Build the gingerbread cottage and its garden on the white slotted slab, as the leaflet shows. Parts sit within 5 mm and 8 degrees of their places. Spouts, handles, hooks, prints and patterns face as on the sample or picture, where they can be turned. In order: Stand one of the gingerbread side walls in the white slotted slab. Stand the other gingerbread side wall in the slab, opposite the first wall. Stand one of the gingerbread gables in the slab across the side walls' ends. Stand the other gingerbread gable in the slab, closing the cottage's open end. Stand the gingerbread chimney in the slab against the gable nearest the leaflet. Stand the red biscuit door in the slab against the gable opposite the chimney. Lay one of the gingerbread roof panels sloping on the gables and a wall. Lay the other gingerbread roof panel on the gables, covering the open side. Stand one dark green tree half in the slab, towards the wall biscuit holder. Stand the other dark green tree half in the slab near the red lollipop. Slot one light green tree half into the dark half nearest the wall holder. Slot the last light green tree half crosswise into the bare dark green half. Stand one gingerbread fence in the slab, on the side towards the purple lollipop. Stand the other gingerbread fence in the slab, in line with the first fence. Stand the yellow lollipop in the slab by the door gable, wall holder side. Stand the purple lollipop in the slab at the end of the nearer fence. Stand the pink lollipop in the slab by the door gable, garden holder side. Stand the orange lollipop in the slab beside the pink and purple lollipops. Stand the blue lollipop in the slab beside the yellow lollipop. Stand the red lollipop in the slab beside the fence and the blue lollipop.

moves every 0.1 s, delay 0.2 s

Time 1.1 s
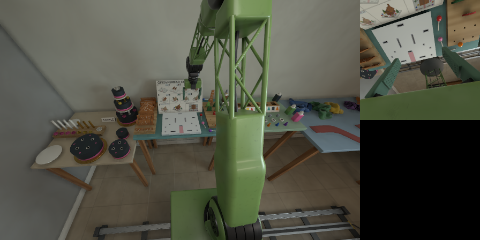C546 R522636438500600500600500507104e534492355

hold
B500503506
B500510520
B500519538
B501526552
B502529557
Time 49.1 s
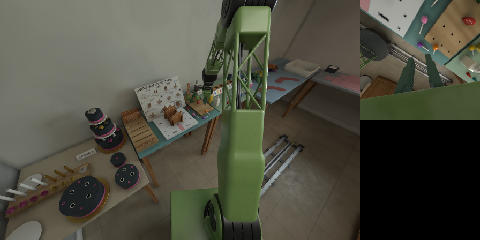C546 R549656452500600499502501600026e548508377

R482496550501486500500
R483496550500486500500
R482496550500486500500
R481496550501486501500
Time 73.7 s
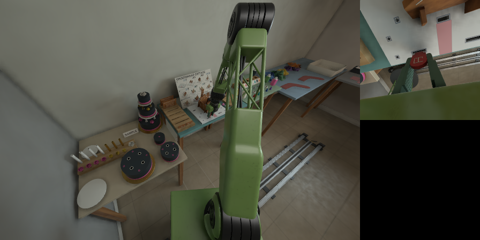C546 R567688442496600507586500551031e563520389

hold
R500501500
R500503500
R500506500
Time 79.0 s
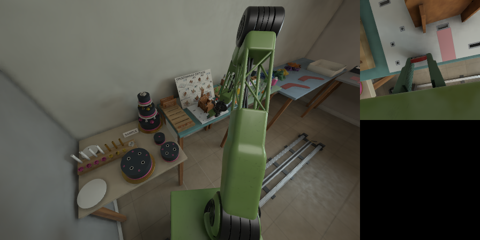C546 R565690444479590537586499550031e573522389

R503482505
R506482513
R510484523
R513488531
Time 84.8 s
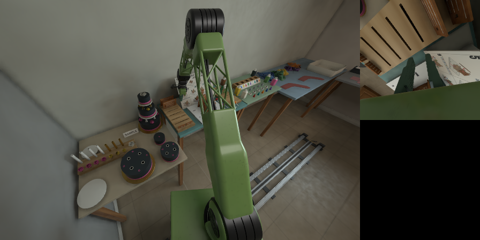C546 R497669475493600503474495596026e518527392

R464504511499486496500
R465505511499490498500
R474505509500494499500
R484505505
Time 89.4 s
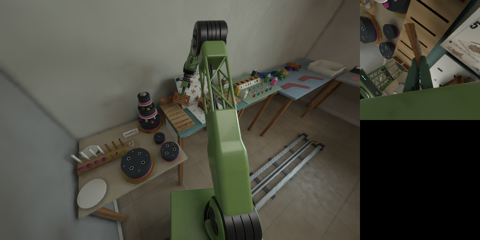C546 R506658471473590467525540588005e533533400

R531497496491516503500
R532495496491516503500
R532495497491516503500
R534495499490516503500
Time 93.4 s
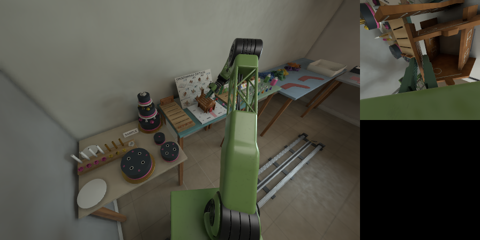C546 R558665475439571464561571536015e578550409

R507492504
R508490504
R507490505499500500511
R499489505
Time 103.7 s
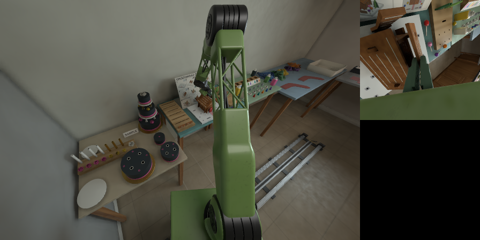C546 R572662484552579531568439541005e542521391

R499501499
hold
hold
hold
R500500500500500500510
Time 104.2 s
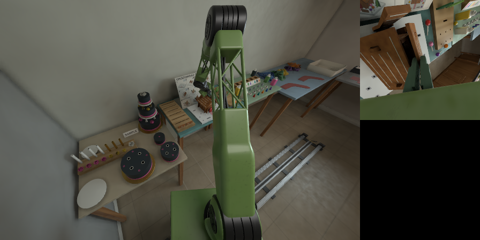C546 R571662483552579531568439540005e541522391

R500500500500500500507
hold
hold
hold
hold
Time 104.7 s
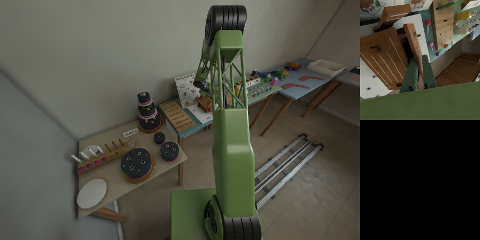C546 R571662483552579531568439541013e541522391

R499498499
R498496499
R496494498
R495492497
R494491496
R494490497500500500513
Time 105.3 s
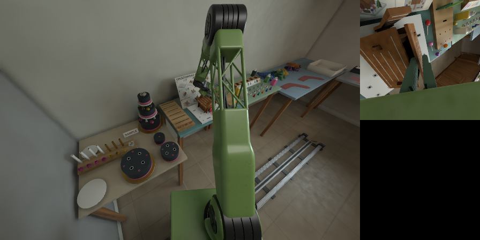C546 R570661482552579531568439541013e541520390

R496488499
R498486499
R500489499
R500495500
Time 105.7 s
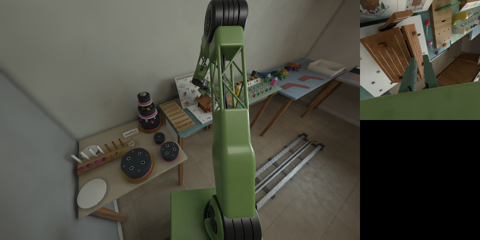C546 R568656481552579531568439541026e540517387

hold
hold
B501499500
B504493500
B509482499
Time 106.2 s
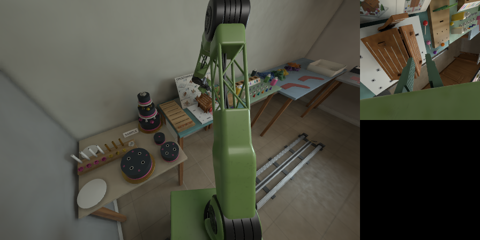C546 R568654481552579531568439541026e540516386

B515469497
B520458496
B525451496
B528447496
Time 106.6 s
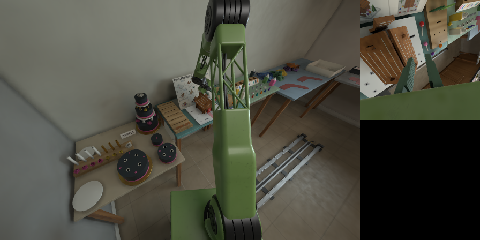C546 R568654481553579531568439541026e540516386

B527445496
B526447496
B525452497
R499501501 B521461497
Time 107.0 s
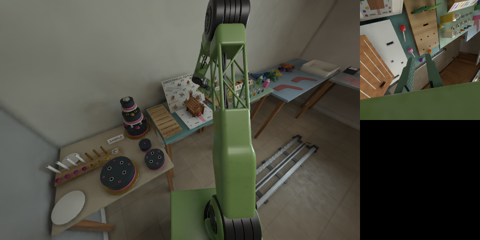C546 R568654481552579531568439541026e542516388

B515471498
B508483499
hold
hold
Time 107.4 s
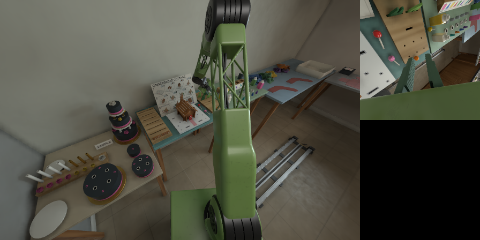C546 R568654481552580531568439541026e540516386

hold
hold
hold
hold
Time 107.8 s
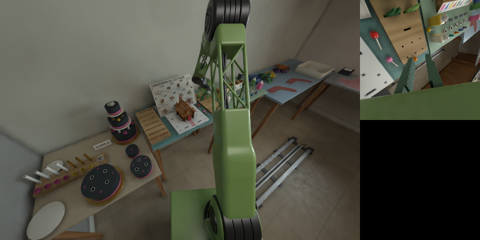C546 R568654481552579531568439541026e540516386

R499501505500501501500
R499503510500503502500
R498506513501508504500
R498507514502512505500
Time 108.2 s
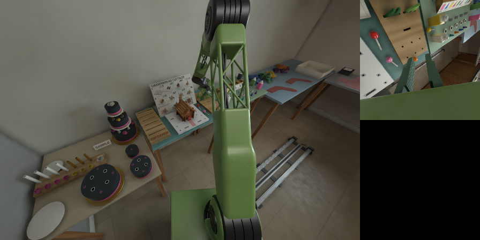C546 R568654483552580530569440540026e540518387

R497509515502515507500
R497509515502516508500
R497509514503517508500
R497509513503517508500
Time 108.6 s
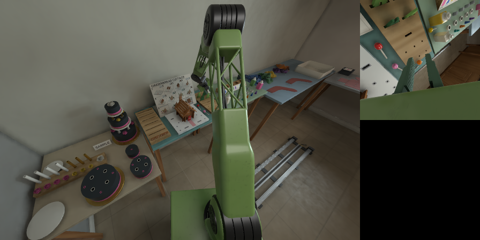C546 R567657489550584523581446524026e540524393

R497509512502517508500
R497510512502517508500
R497509511502517508500
R496509510502517509500
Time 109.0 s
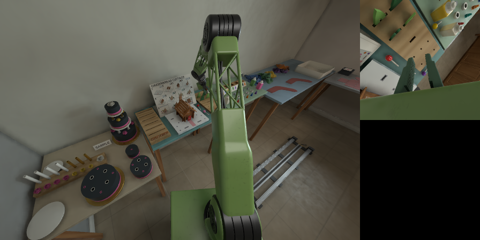C546 R565661494544589513590455500026e542531399

R496508511502517509500
R496507511502517508500
R496507511502517508500
R496505511502517508500
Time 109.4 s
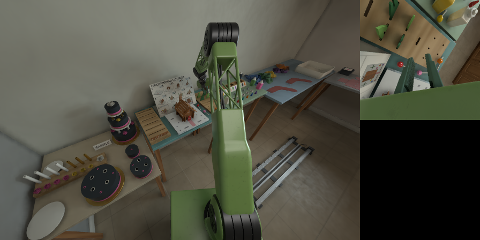C546 R564665499535594506591467475026e544537404

R496504511502517508500
R496505511502517508500
R496505510502517508500
R496505510502517508500
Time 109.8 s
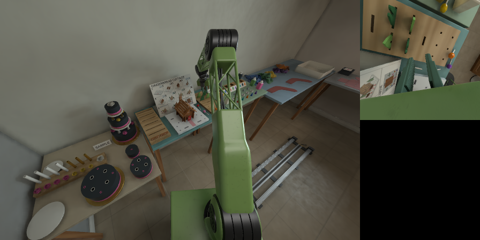C546 R562667504524597501585479452026e547542407

R496507509502517509500
R497509507502517509500
R498509506503517508500
R497510505502516508500
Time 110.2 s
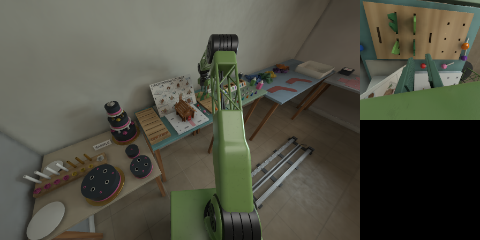C546 R560670508512599499571490431026e551547410

R497512503501513506500
R498513502501510505500
R499513501
R501512500
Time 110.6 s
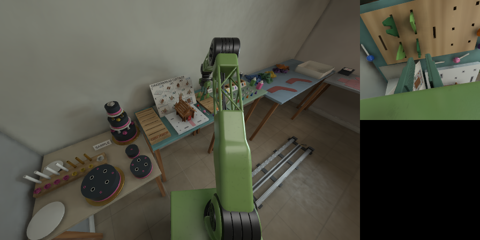C546 R559674510503600499557498418026e553550412

R500509500500500500500
hold
hold
R500506500
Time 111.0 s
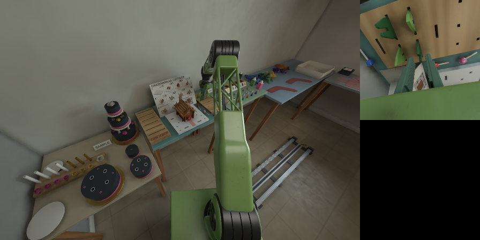C546 R559679510500600500553500415026e554552413

R499511500
R499515500500501500500
R500515500
R500513500
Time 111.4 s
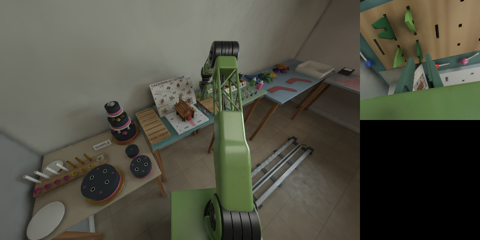C546 R559682510500600500553500415026e554554414

R500509501
hold
hold
R500500500500500500474
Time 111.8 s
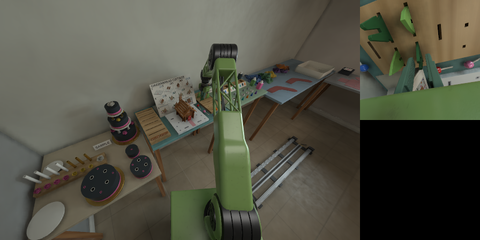C546 R559687510500600500552500415026e554557416

hold
hold
hold
hold
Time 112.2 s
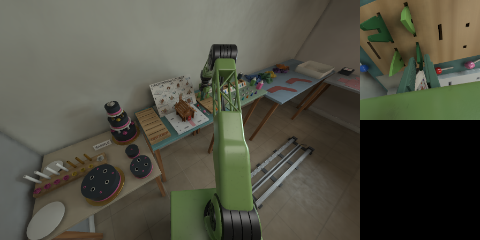C546 R559687510500600500552500415014e554557416

hold
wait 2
R500498500
R500496500
R500493500
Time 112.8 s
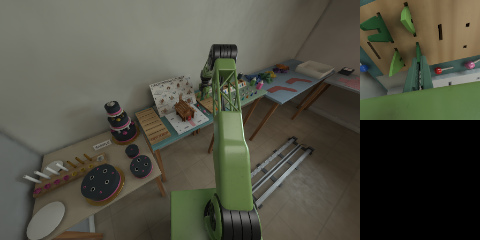C546 R559687510500600500552500415005e554557416

R500490500
R500487499
R499486499
R495486495
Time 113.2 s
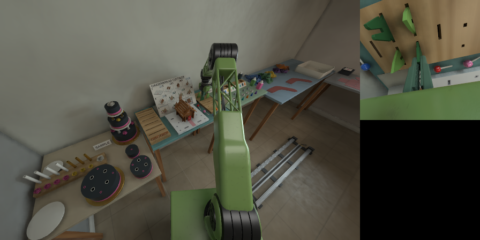C546 R559683510500600500552500415005e554554414

R489486489
R481480480
R474473473
R469469468
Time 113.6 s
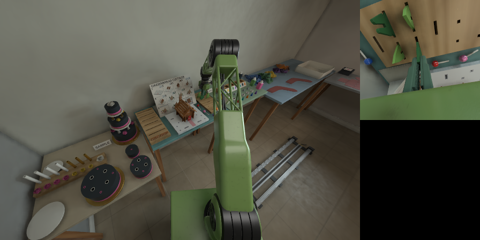C546 R556677507500600500552500415005e551546410

R467469467
R467470467
R467470467
R467471467
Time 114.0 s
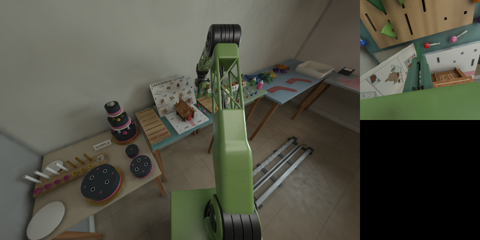C546 R542664493500600500552500415005e543530398

R466471466
R465473466
R465475466
R464479466
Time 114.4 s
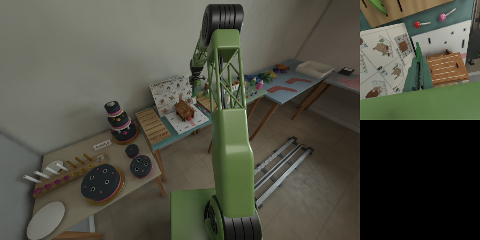C546 R528652478500600500552500415005e535516385

R462483465
R460491464
R460501464
R462515467
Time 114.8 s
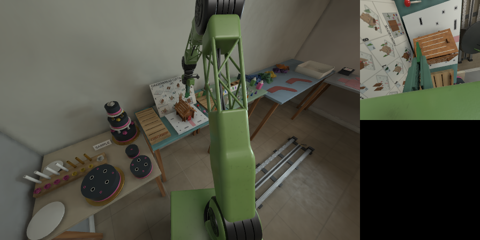C546 R514644465500600500552500415005e529508376

R464526471
R467536475
R471541477
R475545481
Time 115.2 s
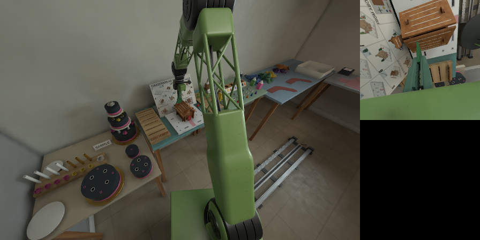C546 R497649451501600500552500415005e519505371

R478546484
R484544488
R490539492
R495529496
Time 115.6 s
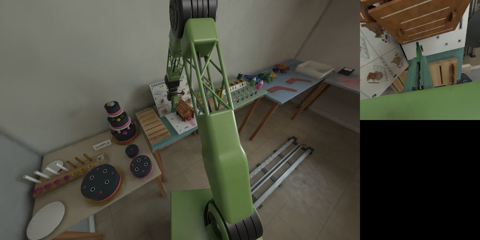C546 R486668442500600500552500415005e509513376

R498518498
R500508500
R500502500
hold
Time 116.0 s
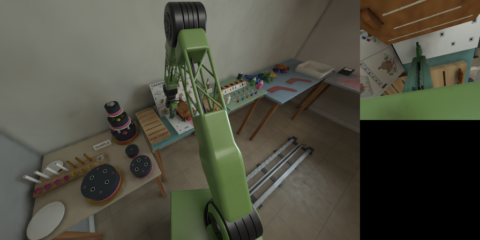C546 R483681440500600500552500415005e504520382

hold
R500502500500499500500
R500504500
R500506500
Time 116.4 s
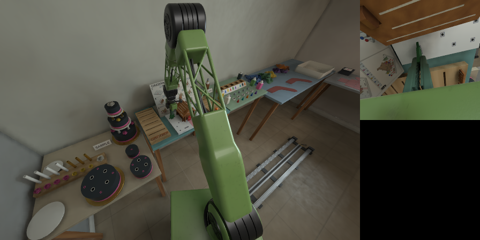C546 R483682440500600500552500415005e504521383

R500507500
R500508500
R500508500
hold
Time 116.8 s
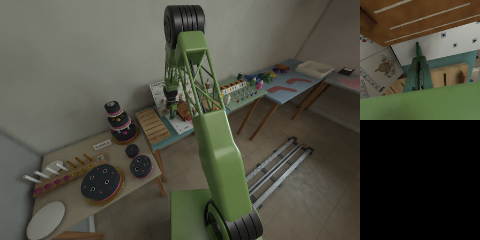C546 R483684440500600500553500415005e503522384

R500501500
hold
hold
R500501500500500500510
R500501500500500500509
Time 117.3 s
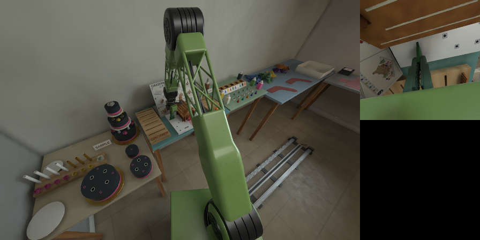C546 R483686440500600500553500415005e503523385

hold
hold
hold
hold
hold
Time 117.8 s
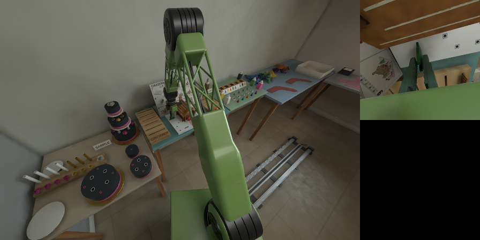C546 R483686440500600500553500415015e503523385

hold
hold
R500498500
R500496500
R500492500
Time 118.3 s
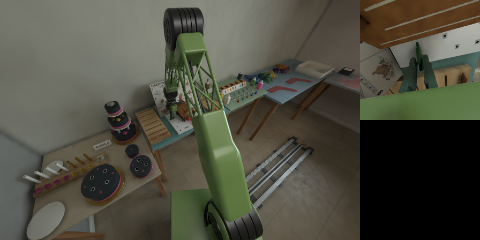C546 R483686440500600500553500415015e503523385

R500489500
R500487500
R501486501500500500511
R505484502
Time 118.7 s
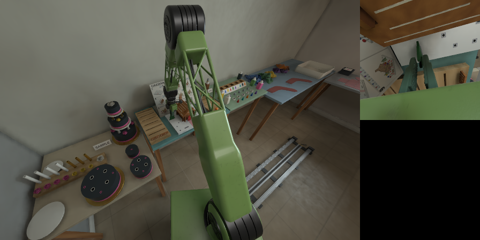C546 R483682440500600500553500415015e504520382

R511480504
R521472509
R529466514
R535464519
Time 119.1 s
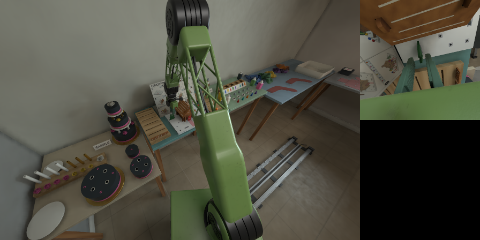C546 R486674441500600500553500415026e509515378

R537467523
R539474526
R541481530
R541491535
